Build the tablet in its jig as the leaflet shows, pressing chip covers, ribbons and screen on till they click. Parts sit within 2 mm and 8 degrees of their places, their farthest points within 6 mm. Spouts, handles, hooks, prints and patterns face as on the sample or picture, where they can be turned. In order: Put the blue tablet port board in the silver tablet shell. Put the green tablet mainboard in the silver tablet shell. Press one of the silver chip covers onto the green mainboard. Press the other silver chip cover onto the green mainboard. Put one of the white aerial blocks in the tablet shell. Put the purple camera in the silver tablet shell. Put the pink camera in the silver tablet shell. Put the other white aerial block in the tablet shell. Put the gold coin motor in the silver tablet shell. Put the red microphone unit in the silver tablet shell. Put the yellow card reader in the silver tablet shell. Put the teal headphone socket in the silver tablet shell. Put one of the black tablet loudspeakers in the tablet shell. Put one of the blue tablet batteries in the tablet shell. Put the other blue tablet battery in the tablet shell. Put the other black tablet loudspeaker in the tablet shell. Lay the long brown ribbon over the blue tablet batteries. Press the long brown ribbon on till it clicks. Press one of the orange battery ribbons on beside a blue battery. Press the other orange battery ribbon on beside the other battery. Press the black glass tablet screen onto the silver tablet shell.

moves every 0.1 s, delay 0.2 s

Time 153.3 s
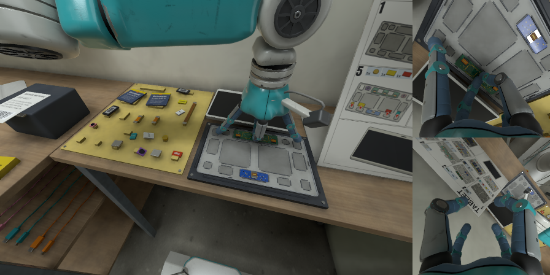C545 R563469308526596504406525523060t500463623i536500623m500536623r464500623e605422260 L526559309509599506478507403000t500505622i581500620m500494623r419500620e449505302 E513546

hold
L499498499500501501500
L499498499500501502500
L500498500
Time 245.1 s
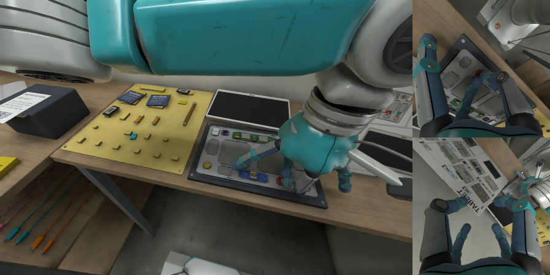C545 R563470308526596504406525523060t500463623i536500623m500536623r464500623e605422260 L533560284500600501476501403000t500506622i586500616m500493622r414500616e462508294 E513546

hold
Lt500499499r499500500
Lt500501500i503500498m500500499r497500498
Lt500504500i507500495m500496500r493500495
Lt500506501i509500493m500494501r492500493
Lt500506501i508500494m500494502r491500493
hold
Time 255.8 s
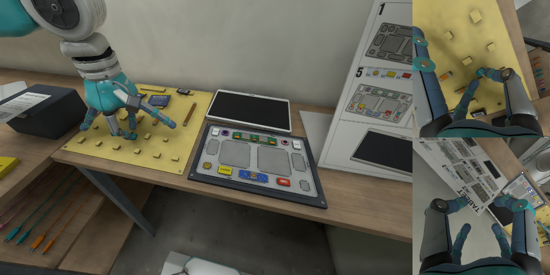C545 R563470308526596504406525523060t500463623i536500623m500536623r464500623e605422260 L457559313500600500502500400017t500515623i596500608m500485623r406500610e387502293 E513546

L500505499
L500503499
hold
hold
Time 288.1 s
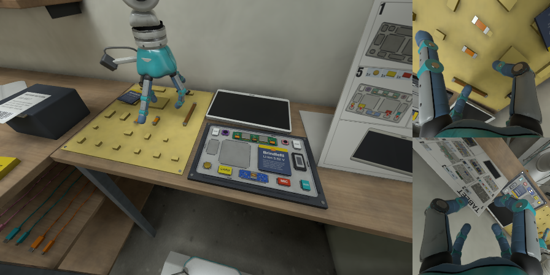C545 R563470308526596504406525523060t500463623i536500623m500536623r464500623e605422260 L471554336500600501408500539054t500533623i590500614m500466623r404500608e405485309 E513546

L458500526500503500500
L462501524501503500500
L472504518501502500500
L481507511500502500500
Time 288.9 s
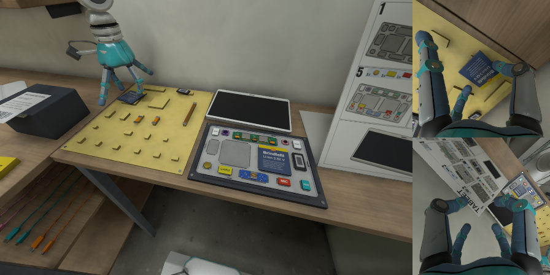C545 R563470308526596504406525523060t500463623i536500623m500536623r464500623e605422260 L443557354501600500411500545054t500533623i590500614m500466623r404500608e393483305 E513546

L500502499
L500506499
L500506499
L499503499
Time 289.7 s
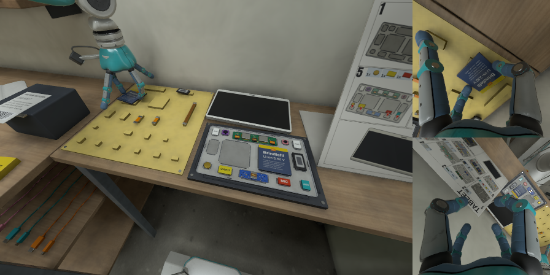C545 R563470308526596504406525523060t500463623i536500623m500536623r464500623e605422260 L443560354501600501411500545054t500533623i590500614m500466623r404500608e394484304 E513546

Lt500495500
Lt500498499m500503499
Lt500494498i499500501m500510497r503500502
Lt500494498i496500504r505500505
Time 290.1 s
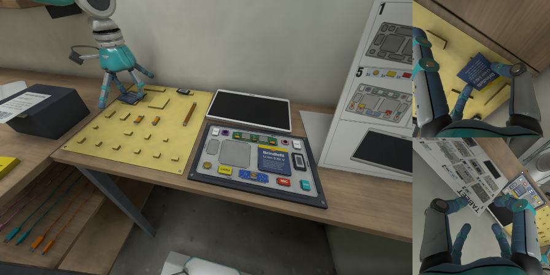C545 R563470308526596504406525523060t500463623i536500623m500536623r464500623e605422260 L443559354501600501411500545047t500529623i595500610m500469623r404500608e394484305 E513546

Li494500505r505500504
Li494500505r505500504
Li495500504r505500504
Lr505500504
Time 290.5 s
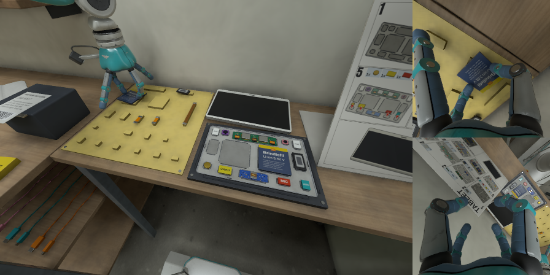C545 R563470308526596504406525523060t500463623i536500623m500536623r464500623e605422260 L443559354500600501411500545044t500528622i591500613m500471623r408500612e394484305 E513546

Lr506500504
L500498499
L500492499r502500501
L503485497500499500500r502500501
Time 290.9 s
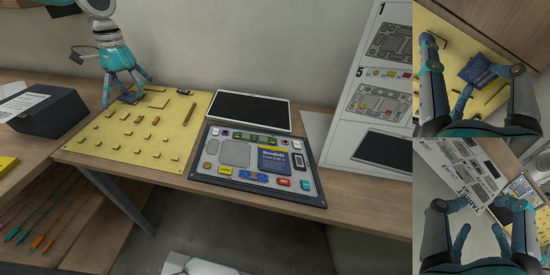C545 R563470308526596504406525523060t500463623i536500623m500536623r464500623e605422260 L443559354500600501411500545044t500528622i588500616m500471623r414500617e394484305 E513546

L515484488500498500500r503500501e501491503
L528488478500497500500
L536492472500497500500i499500500r503500502
L540496469500497500500
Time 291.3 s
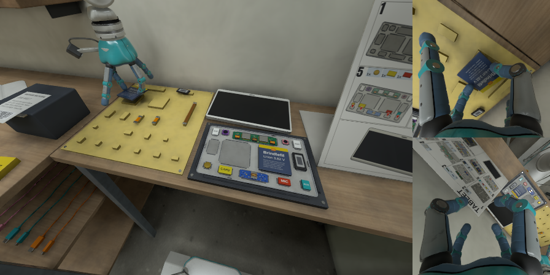C545 R563469308526596504406525523060t500463623i536500623m500536623r464500623e605422260 L447554351500600501410500544044t500528623i587500616m500471622r418500619e394482305 E513546

L541498469500496500500
L541498469500496500500i496500502
L541498468500497500500i494500503
L540499468500497500500
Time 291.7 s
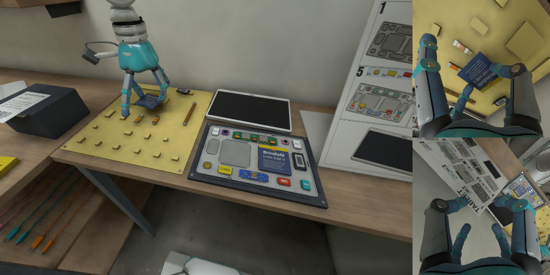C545 R563469308526596504406525523060t500463623i536500623m500536623r464500623e605422260 L465553338500600501408500538044t500528623i586500616m500471622r420500620e399483307 E513546

L540499468500496499500
L540499468500496499500e531506506
L540498469500496500500
L541498469500497500500
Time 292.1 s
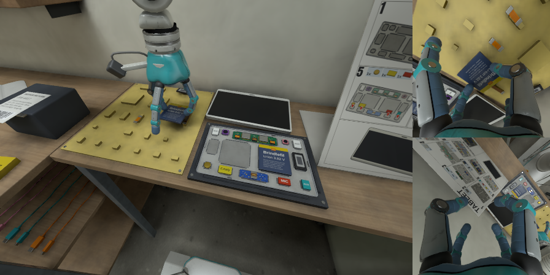C545 R563469308526596504406525523060t500463623i536500623m500536623r464500623e605422260 L483553324501600501406500533044t500528623i580500619m500471622r420500620e411487310 E513546

L541499469500497500500
L540499469500496500500
L538501470500496500500
L534504473500497499500
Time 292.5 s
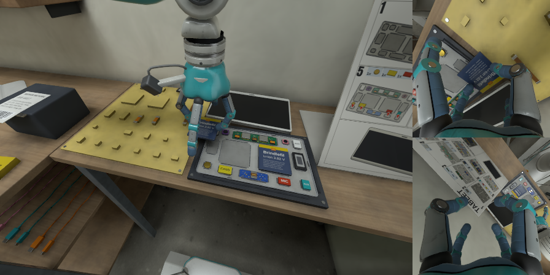C545 R563469308526596504406525523060t500463623i536500623m500536623r464500623e605422260 L501553311500600501404500529044t500528623i580500619m500471622r420500620e427490312 E513546

L523508481500498499500
L512511490
L505507496
L501502498
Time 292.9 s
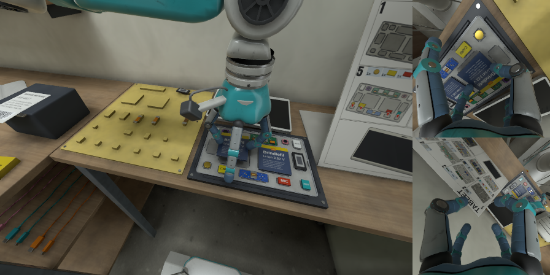C545 R563469308526596504406525523060t500463623i536500623m500536623r464500623e605422260 L513557301501600501403500524044t500528623i580500619m500471622r420500620e441494309 E513546

hold
hold
L500498500
hold
hold
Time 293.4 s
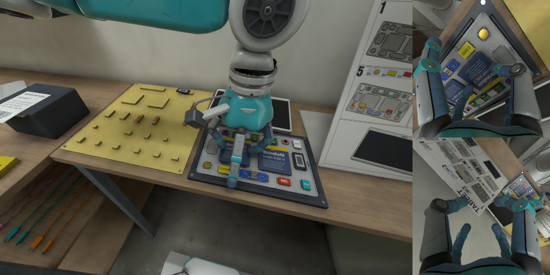C545 R563469308526596504406525523060t500463623i536500623m500536623r464500623e605422260 L514558300501600501403501524044t500528623i580500619m500471622r420500620e442496309 E513546

L500500499
L499502499
L499502499
hold
L500499500
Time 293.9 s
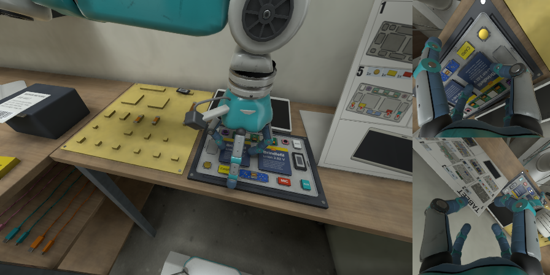C545 R563469308526596504406525523060t500463623i536500623m500536623r464500623e605422260 L514559300501600501403501524044t500528623i580500619m500471622r420500620e442496308 E513546

hold
L500499499
hold
Lt500496499i501500500m500507498r498500498
Lt500499500i506500497m500503500r492500495
Lt500503500i513500492m500498500r489500493
Lt500505501i513500491m500496501r489500492
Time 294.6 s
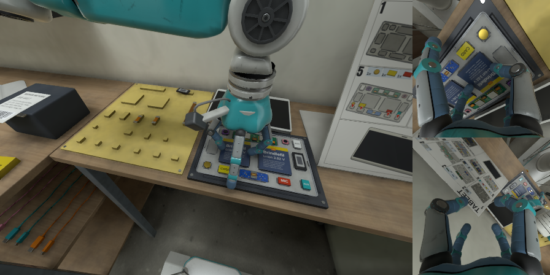C545 R563469308526596504406525523060t500463623i536500623m500536623r464500623e605422260 L514559300501600501403501524044t500528623i581500619m500471622r420500620e442496308 E513546

Li510500492m500495500r491500493
Lt500503500m500497500r493500494
Lt500501500i503500497
Li502500498
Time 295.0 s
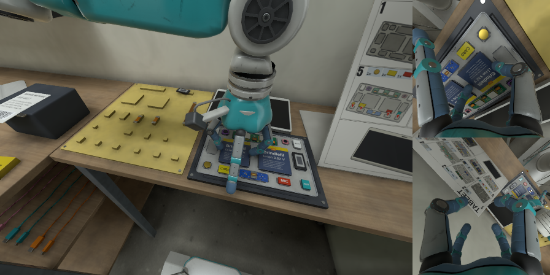C545 R563469308526596504406525523060t500463623i536500623m500536623r464500623e605422260 L514559300501600501403501524051t500532623i593500612m500468623r407500611e442496308 E513546

Li502500498
hold
Li502500498
L499494501500498500500
L497487505500495500500
L493485512501490500500t500491500i506500495m500508500
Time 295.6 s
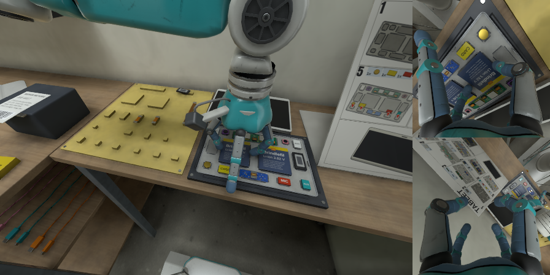C545 R563469308526596504406525523060t500463623i536500623m500536623r464500623e605422260 L514559301501600501403501524053t500533623i591500613m500467623r404500609e442496308 E513546

L488489520502485500500t500488500m500511500
L485494525502483499500t500487500m500511500
L485497527501482499500t500488500m500512500
L485498527501482499500t500494500m500510500
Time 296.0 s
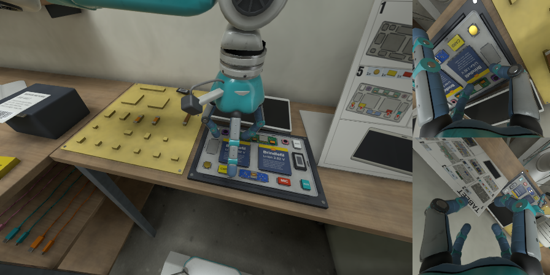C545 R563469308526596504406525523060t500463623i536500623m500536623r464500623e605422260 L510554307501600503400501507037t500524623i594500610m500474623r404500609e439494310 E513546

L485498526502482498500t500495500m500505500
L485498527502482498500t500499500m500503500
L485498527501483499500t500495498i499500500m500505498r501500501
L485499526501483499500t500499500i500500499m500503500r499500500
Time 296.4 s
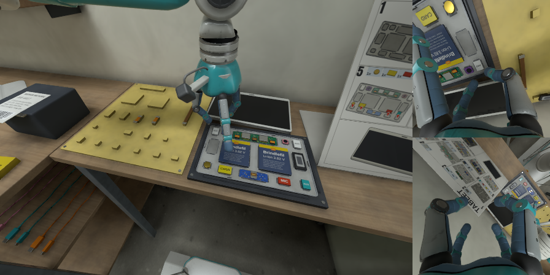C545 R563469308526596504406525523060t500463623i536500623m500536623r464500623e605422260 L504554320503600505402504479019t500516623i596500609m500483623r404500609e431494310 E513546

L485499526502482498500t500495498i499500500m500506498r501500501
L485498526502482498500t500493497i497500503m500510495r505500504
L485498527501482498500t500501501i500500501m500499501r500500499
L485499527501482498500i501500500e492496500
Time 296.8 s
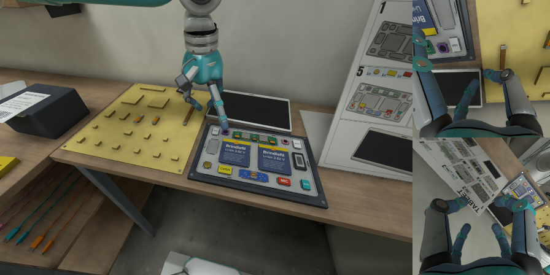C545 R563469308526596504406525523060t500463623i536500623m500536623r464500623e605422260 L497554332503600508412506454011t500512622i595500609m500488622r405500609e426493310 E513546

L485499526501483498500t500505502i502500498r495500496
L486498526501483497500i501500499m500497501
L485499526501482497500r498500498
L484500527501482498500i502500498r498500498
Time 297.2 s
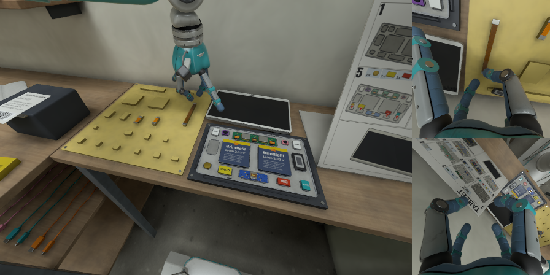C545 R563470308526596504406525523060t500463623i536500623m500536623r464500623e605422260 L491554344504599510427510432013t500514623i595500609m500487623r407500611e423493310 E513546

L485501527501483498500
L487503523501484498500
L490506518501486498500
L493506511501490498500
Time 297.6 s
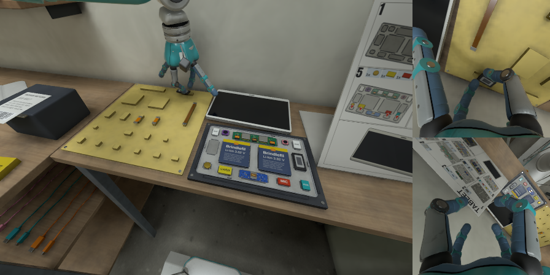C545 R563470308526596504406525523060t500463623i536500623m500536623r464500623e605422260 L484555356505599512449513415015t500514623i595500610m500486623r404500609e421493310 E513546

L496503505
hold
L501498499
hold
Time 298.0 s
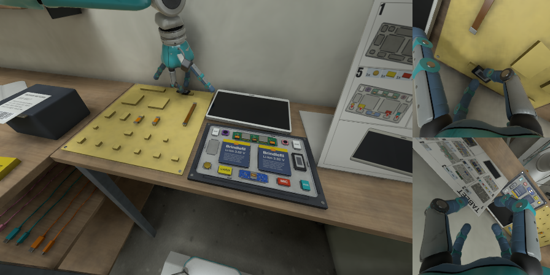C545 R563470308526596504406525523060t500463623i536500623m500536623r464500623e605422260 L481557361506599513460515410015t500514623i595500610m500486623r404500609e421494310 E513546

hold
L500502499501500500500
L500505499502499499500
L500505499
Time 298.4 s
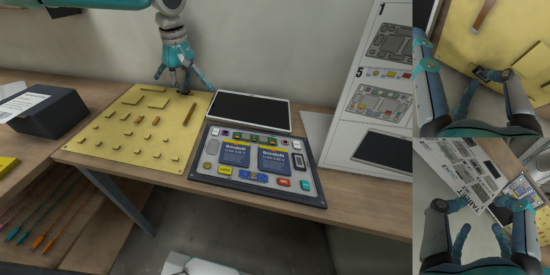C545 R563470308526596504406525523060t500463623i536500623m500536623r464500623e605422260 L482557361506599514459515410015t500514623i595500610m500486623r404500609e422494310 E513546

L500503500
hold
hold
Lt500496500i502500498m500504500
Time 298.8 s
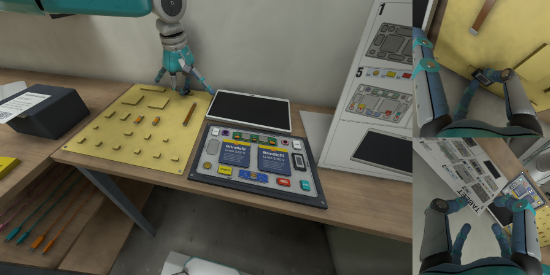C545 R563470308526596504406525523060t500463623i536500623m500536623r464500623e605422260 L482560361507599515460516410015t500514623i595500610m500486623r404500609e421496309 E513546

Lt500495500
Lt500500499m500505500
Lt500501499m500506499
Lt500497499m500503499
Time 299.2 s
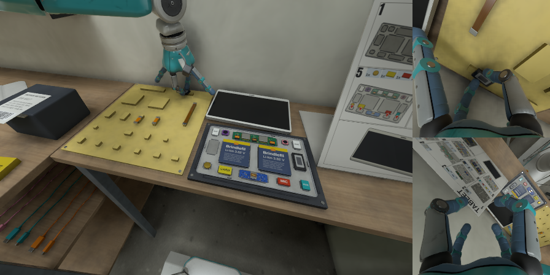C545 R563470308526596504406525523060t500463623i536500623m500536623r464500623e605422260 L482560361507599515460517410012t500513624i594500610m500487624r404500609e421496309 E513546

Lt500493498i500500499m500505497r503500502
Li499500501r505500504
Lt500495498i498500502m500506497r505500504
hold
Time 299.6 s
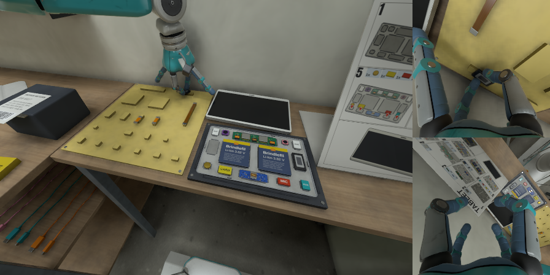C545 R563470308526596504406525523060t500463623i536500623m500536623r464500623e605422260 L482560361507599515460517410011t500512623i593500611m500487624r406500610e421496309 E513546

Li499500501r504500503
hold
Lt500497499r504500503
hold
L500498499
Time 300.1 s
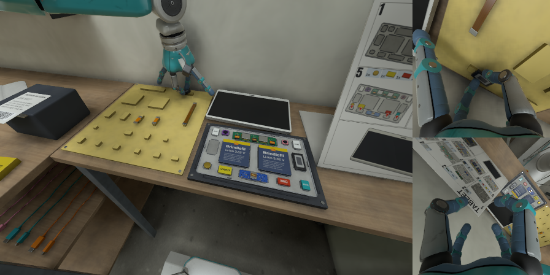C545 R563470308526596504406525523060t500463623i536500623m500536623r464500623e605422260 L482560361507599515460517410011t500511623i592500613m500487624r411500614e421496309 E513546

L500492499500501501500
L500485498500503501500
L503484490500508501500
L506488480499514502500
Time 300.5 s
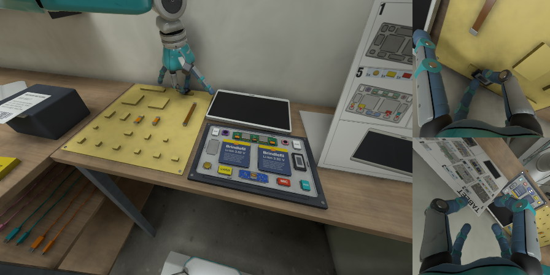C545 R563470308526596504406525523060t500463623i536500623m500536623r464500623e605422260 L482558361506599515459516410011t500511624i592500613m500487624r413500616e421495309 E513546

L508492475499517503500i499500501m500508496
L509495474499517503500
L508497474499517503500
L508498474499517503500e500496502
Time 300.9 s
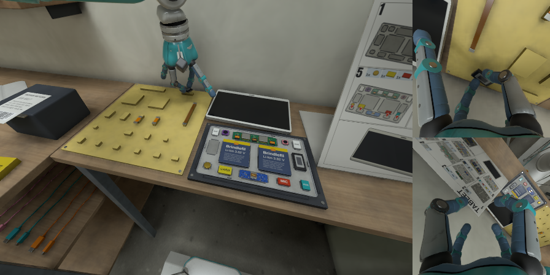C545 R563470308526596504406525523060t500463623i536500623m500536623r464500623e605422260 L485554352506599513441514421011t500512624i591500613m500487624r413500616e419493310 E513546

L509499474499517503500
L509498475499517502500
L509498474499517502500
L508498474499517502500
